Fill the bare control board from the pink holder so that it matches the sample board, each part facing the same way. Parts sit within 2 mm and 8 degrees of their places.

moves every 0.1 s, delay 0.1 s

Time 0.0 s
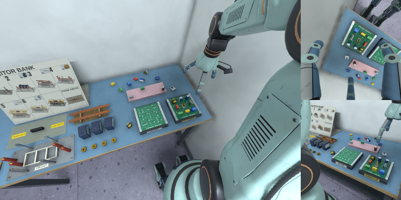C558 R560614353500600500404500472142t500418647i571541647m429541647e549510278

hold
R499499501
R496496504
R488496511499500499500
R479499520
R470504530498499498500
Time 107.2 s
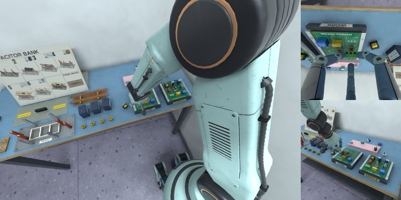C558 R483650349489590543403481515031t500475647i521512646m481511645e522520289

hold
hold
R500504499
R499508498
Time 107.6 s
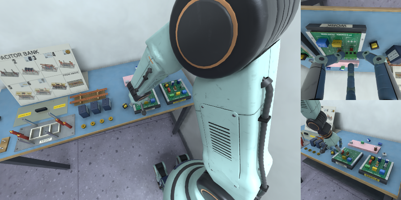C558 R483650349489590543403481515031t500475647i521512646m481511645e522520289

R498513498
R498516498
R499514499
R500508499
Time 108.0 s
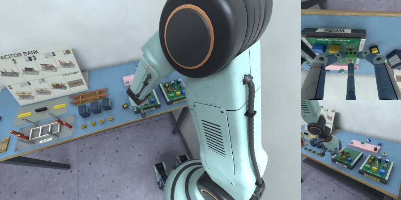C558 R483656348489590543403481515031t500475647i521512646m481511645e519522292

R501504500
hold
R500500500
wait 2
R501501501500501501500
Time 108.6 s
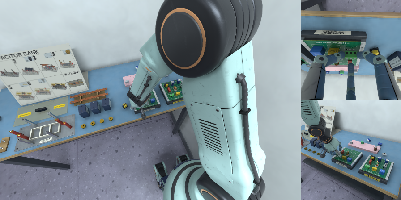C558 R483657348489590543403481515031t500475647i521512646m481511645e518524293

R502502502501502503500
R502502501
R501502500
R500502500
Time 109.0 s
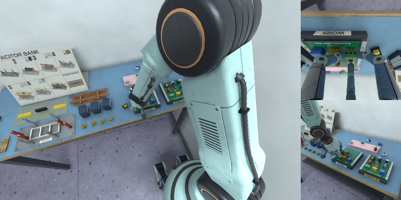C558 R483658349488589544404479516031t500475647i521512646m481511645e518524294

R499502500
R500502500
R500503500
hold
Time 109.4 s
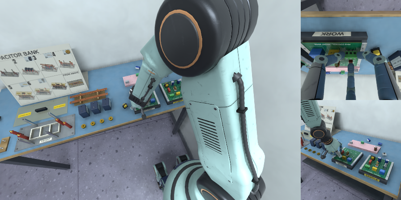C558 R483659349488589544404479516031t500475647i521513646m481511645e518524294

R500501500
R500501500i497498499
hold
hold
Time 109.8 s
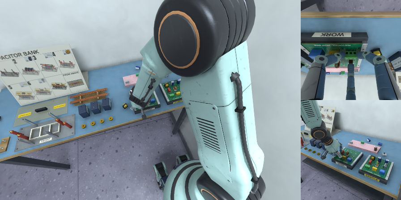C558 R483659349488589544404479516031t500475647i521513646m481511645e518525295

hold
hold
R500501500
hold
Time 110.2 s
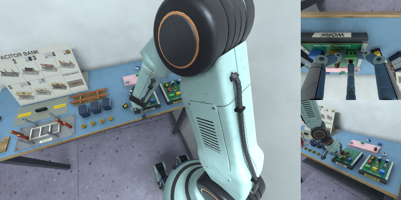C558 R483659349488589544404479516031t500475647i520513646m481511645e517525295

Rt500501500i499499500
Rt500499500i501501500m499501500
Rt500496500i503502500m497502500
Ri503502500m496502500
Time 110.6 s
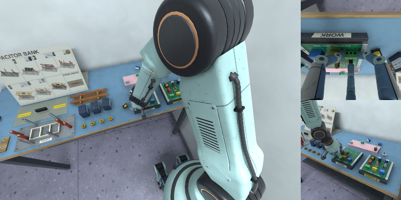C558 R483660349488589544404479516033t500475647i521514646m481511645e517525295

hold
Rt500498500i501500500
Rt500498500
hold
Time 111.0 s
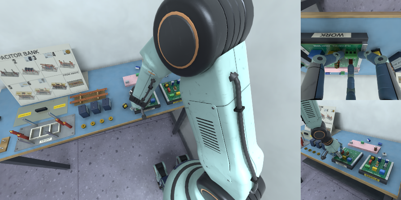C558 R483660349488589544404479516038t500472646i524515646m478513645e517525295

R500497500t500498501
R500492500
R500488500
R500485500
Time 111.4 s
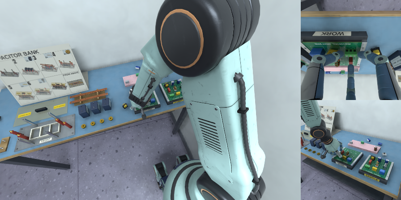C558 R483657349488589544404479516040t500470647i524515646m477513645e518524294

R500487500i501500500m499501501
R500490500t500501499m498501501
R500494500
Ri501500500
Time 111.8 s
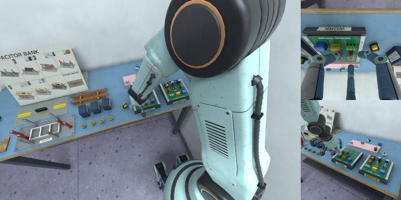C558 R483652349488589544404479516041t500471647i524515646m476514646e521521291

hold
hold
R499496498499499499500m499501500
R497493494498497498500t500497500i503501500m497502500
R493493488495495496500
